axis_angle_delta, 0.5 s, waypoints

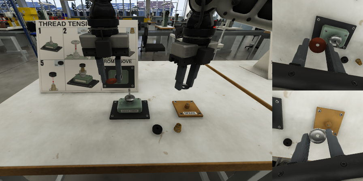R 449 -72 104, 0 0 -100, 57 -82 0, 34. L 410 146 122, 0 0 -100, 21 -98 0, 34. Base. Head 11 33. Camera 127 16 279, 82 16 -55, 19 -98 0

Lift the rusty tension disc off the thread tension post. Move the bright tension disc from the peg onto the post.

right position: -2.6 12.0 0.9; rotation: 0.73 -0.39 -0.56 0.1; gripper: 2.9
left position: -1.0 11.5 0.0; rotation: 0.97 0.25 0.02 0.3; gripper: 2.9
base: 0.0 0.0 0.0
